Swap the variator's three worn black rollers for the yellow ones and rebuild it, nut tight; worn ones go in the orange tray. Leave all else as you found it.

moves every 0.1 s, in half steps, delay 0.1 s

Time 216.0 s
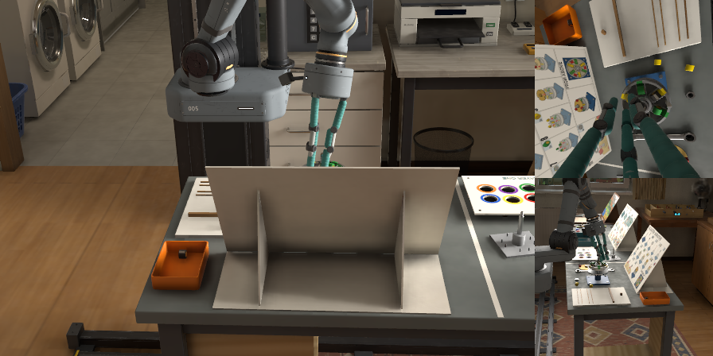C526 R520659601487596475457517589024e483555643

R548484525528494443500
R556508526526494441500
R543530516518496456500
R524542506511498475500
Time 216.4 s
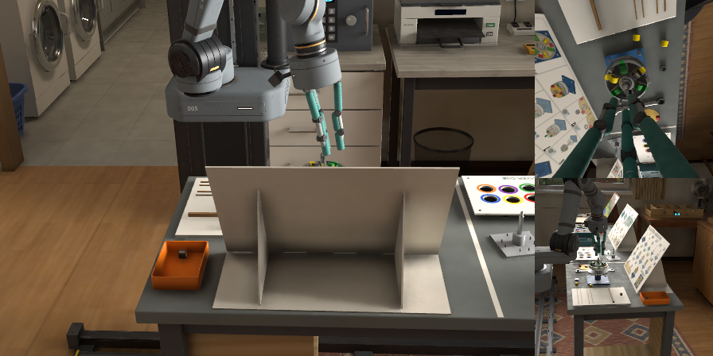C526 R530658606527596493461517590024e471554641

R510540502505498488500
R501528502
R498514501
hold
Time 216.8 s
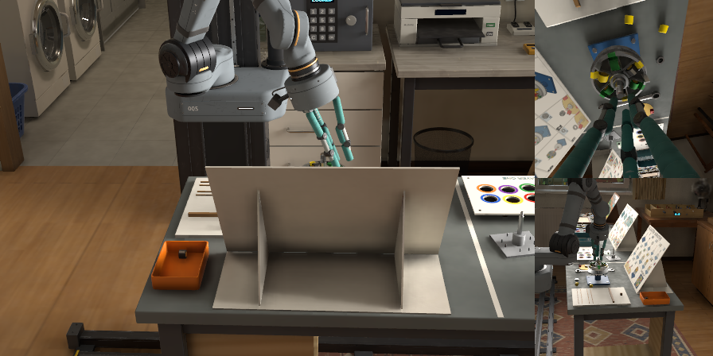C526 R532665606534594496461518590024e472556638

hold
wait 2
R498502501
R498504501
R500506500
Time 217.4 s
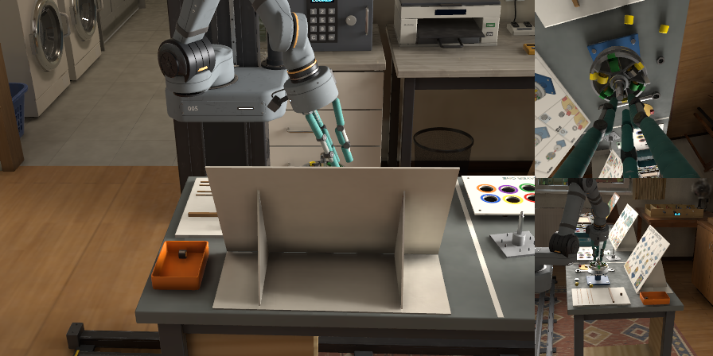C526 R531665606534594497461517590024e472557637

R501508502
R503510500
R502512499
R502510499
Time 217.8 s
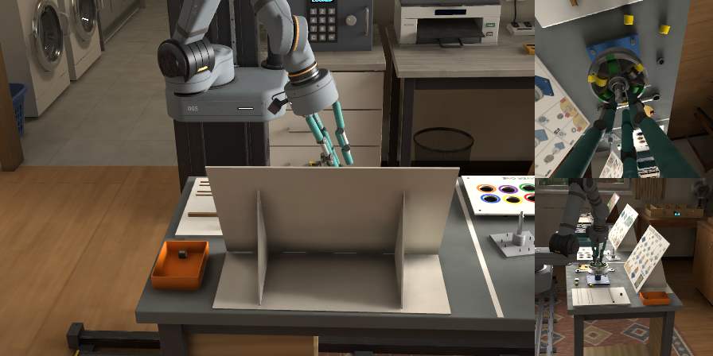C526 R532667606534594497461517590024e473557637

R500506500
hold
hold
R500500500500502500489
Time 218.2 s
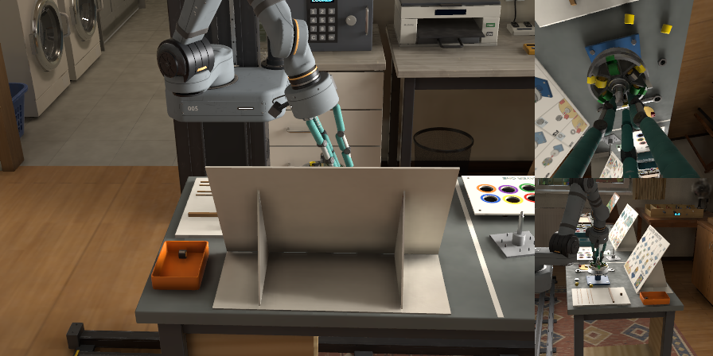C526 R532668606534594497461517590024e474558636

hold
hold
hold
hold
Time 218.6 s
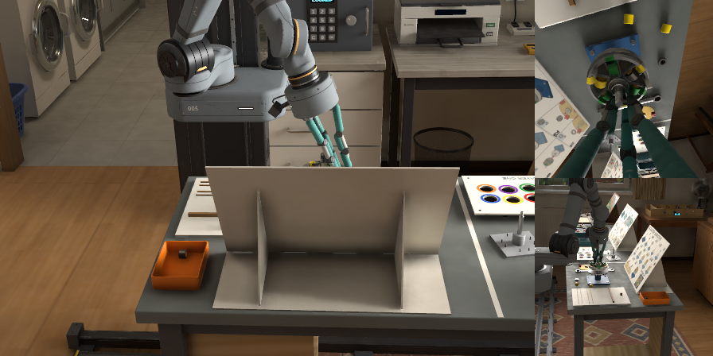C526 R532668606534594496462517591017e474558636

R500500500500498500495
hold
hold
R500492500
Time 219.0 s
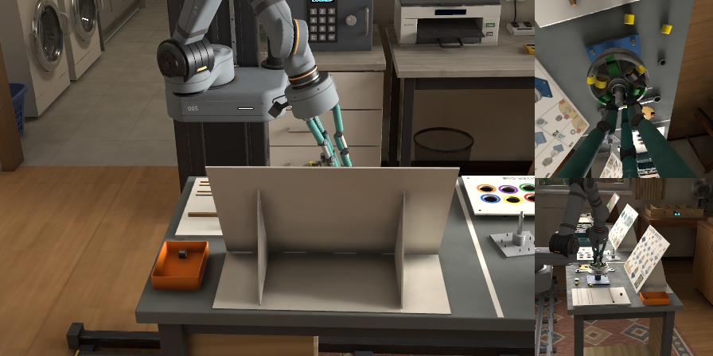C526 R532668606534594497461517590017e474558636

R500480500
R500464500501502502500
R497450500501504502500
R488442495503508503500
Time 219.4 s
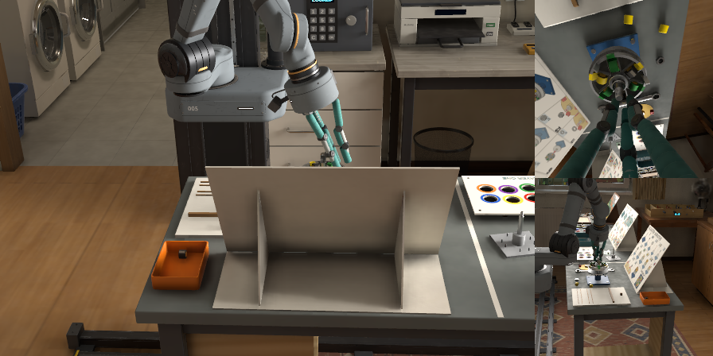C526 R532662606534594497462517591017e471555639

R473444486505512503500
R452464475507516505500
R435482466508518506500
R421494459509522508500
